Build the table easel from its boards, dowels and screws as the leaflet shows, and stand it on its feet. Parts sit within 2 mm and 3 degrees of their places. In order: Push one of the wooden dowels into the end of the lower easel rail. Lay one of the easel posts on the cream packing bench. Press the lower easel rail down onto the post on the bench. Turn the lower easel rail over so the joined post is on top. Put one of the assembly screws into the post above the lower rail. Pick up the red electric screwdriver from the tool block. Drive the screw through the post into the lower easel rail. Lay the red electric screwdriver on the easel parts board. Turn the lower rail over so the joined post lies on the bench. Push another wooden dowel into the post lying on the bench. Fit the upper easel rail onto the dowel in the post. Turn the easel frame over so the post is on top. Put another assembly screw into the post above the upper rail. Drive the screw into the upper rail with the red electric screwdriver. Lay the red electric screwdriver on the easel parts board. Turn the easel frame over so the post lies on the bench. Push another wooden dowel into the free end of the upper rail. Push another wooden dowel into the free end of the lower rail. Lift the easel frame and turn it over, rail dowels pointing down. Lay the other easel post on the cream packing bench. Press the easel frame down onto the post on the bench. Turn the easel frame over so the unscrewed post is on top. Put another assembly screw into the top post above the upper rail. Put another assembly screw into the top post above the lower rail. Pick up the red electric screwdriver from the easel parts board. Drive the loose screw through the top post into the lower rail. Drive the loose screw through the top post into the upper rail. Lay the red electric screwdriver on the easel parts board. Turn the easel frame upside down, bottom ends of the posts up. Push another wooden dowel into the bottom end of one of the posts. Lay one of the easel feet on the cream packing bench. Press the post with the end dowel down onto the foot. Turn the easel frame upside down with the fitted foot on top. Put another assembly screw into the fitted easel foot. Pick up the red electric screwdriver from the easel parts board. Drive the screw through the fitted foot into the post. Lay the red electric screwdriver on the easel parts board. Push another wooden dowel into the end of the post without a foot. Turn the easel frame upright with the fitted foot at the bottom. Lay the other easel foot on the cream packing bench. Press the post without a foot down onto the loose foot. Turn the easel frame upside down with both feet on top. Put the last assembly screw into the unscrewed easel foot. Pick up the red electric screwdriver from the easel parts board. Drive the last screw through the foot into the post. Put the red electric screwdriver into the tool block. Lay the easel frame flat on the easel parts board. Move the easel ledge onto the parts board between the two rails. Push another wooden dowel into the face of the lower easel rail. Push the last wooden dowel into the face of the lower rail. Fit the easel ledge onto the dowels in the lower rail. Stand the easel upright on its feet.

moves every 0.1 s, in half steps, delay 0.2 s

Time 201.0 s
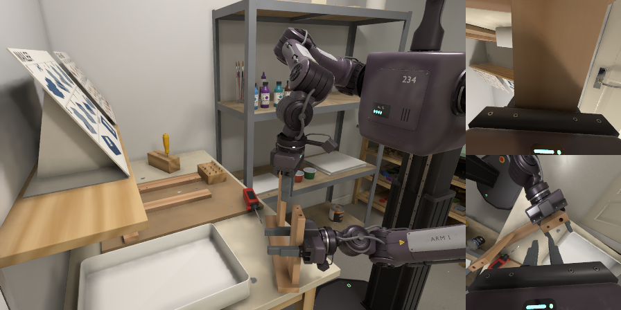C521 R535587399500600500453500412020e548496470 L523611385400500502498501400059e636570339

R462518599500516500500e482502577 L502466508491500500500
R463516598500516500500e485506578 L502434512485500501500
R463516598500516500500e490508575 L503408519476500501500
R463518598500514500500 L503392528472500503500
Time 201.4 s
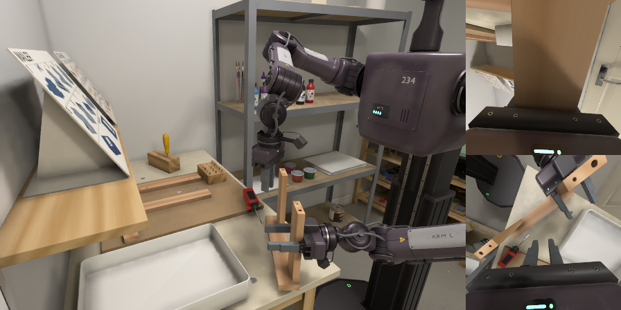C521 R525592420500600500443500418020e543497489 L523605386400500502498493400059e636567336

R461516597500514500500 L503388528471500504500e489462479
R460516596500516500500 L503390528470500502500e486460482
R460518596502516499500 L503398528467502502500e484464486
R463518596502516499500 L504406529465502502500e483468489
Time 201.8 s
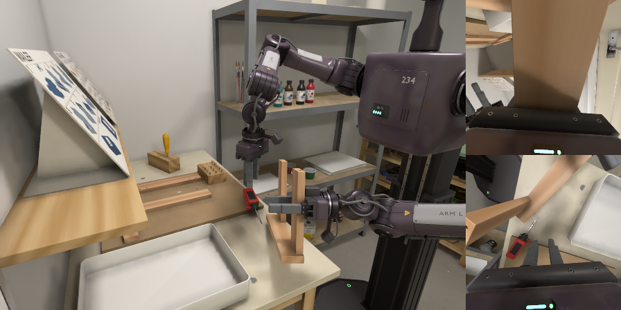C521 R516595442500600500434500425020e543499506 L524582391400500502498466406059e634559331

R463518596501516502500 L503424532462500504500e475480500
R463516596501516502500 L505442536455500505500e470486507
R463518596500514500500 L505462540450502504500e467490510
R462516595500514500500e512530548 L506474542447502503500e466494513
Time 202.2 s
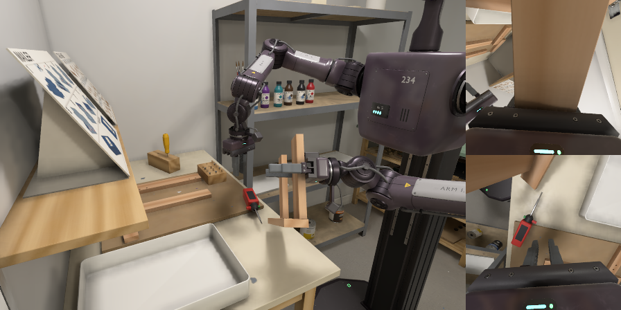C521 R506600463500600500425500434020e545502520 L524565398400499503498437422059e630554330

R462516595501516502500 L506484542446502504500e461498520
R462518595501516502500 L506490542446500504500e461498520
R463516594500516500500 L508494541446500504500
R463516594500516500500e505532522 L508500541444502505500
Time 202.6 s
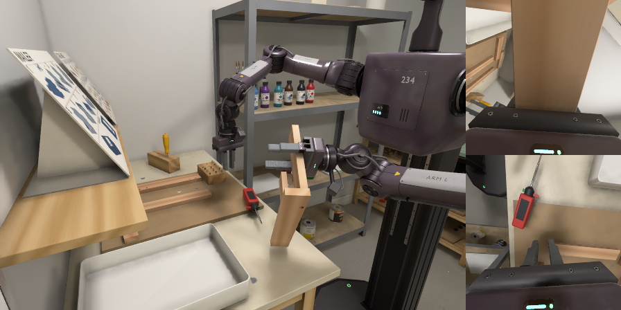C521 R497604484500600500418500443020e548506531 L525562407400498505499410457059e622553333

R463516594501516502500 L507506539442502506500
R463518594501516502500 L505512540442500506500
R462516592501514502500 L508522541443500503500e463506533
R463516594502514499500e492526493 L508530541441502504500e464506535
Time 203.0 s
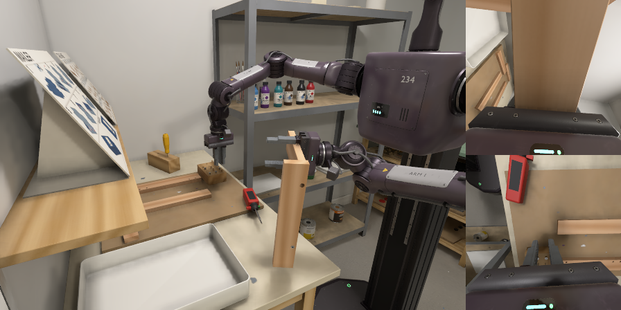C521 R487608504500600500411500453020e550512536 L525563416400498507502400499059e614554339

R462514592500516500500 L507534539439502505500e477520534
R464516591501516502500 L507536539439502505500e500544534
R467512583501514502500 L510534540441500504500e507550535
R474510570501510502500e476538458 L510530540439500505500e507546535
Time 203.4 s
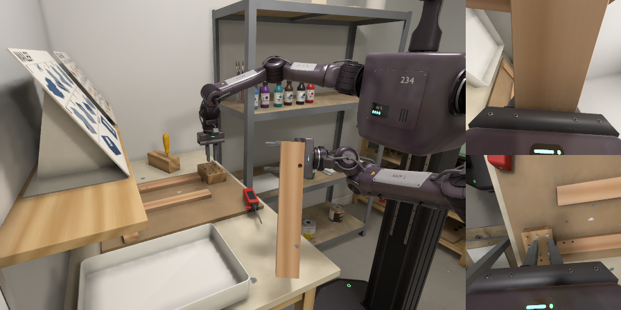C521 R478613525500600500407500464020e548517535 L526571425400498509505410543059e610560347

R482506548501508502500 L508528541439502505500e500534534
R493504529 L507532539442502506500e502532533
L508544537445502506500e507534535
L508560532448502505500e514538536
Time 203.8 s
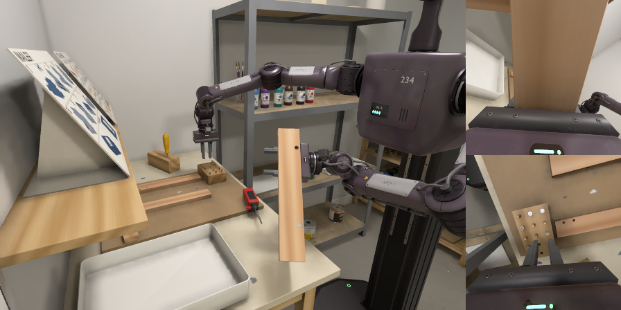C521 R473615537500600500405500470020e545522529 L527579435401499510508437577059e610569355

R506498499 L509578529454502502500
L507592526456500503500
L505600527457500504500
L507600526459502503500
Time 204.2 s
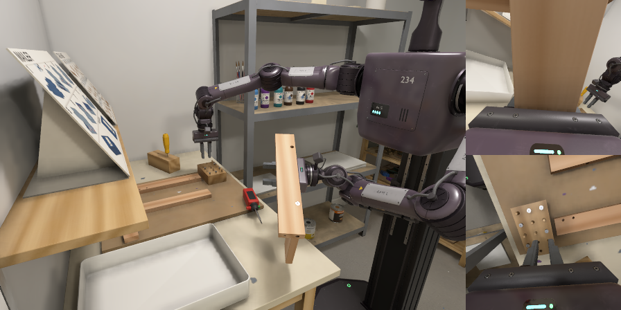C521 R473615538500600500405500470020e545523529 L527596441401500511511467594059e613577364

R505496497 L507592521462500502500e504522550
L505580518469500501500e504518550
R505496497500502500500 L505560513478500500500e505514540
R506498499 L505542506484500499500e505510527
